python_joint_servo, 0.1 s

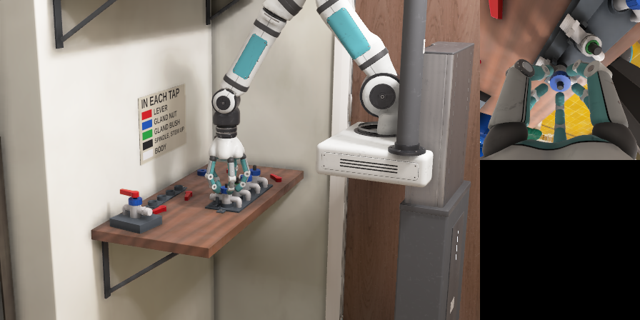R joints -16 27 123 -1 30 -153, 474 116 64, 0 -1 -100, -98 20 0, 45, tips 0 -31 147, 29 -10 147, 18 24 147, -18 24 146, -30 -9 147. Torso joints 705. Base. Camera -485 1873 666, 45 -86 -25, -89 -46 0
arm.servo_j([-0.273, 0.471, 2.154, -0.009, 0.517, -2.663])
arm.gripper.move(0.045)
arm.move_thumb(0.000, -0.031, 0.147)
arm.move_index(0.029, -0.010, 0.147)
arm.move_middle(0.018, 0.024, 0.147)
arm.move_ring(-0.018, 0.024, 0.146)
arm.move_little(-0.030, -0.009, 0.147)
torso.move(0.705)
base.move(0.000, 0.000, 0.000)

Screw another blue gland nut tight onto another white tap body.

arm.servo_j([-0.275, 0.471, 2.154, -0.012, 0.517, -2.956])
arm.move_index(0.030, -0.010, 0.147)
arm.move_ring(-0.018, 0.025, 0.146)
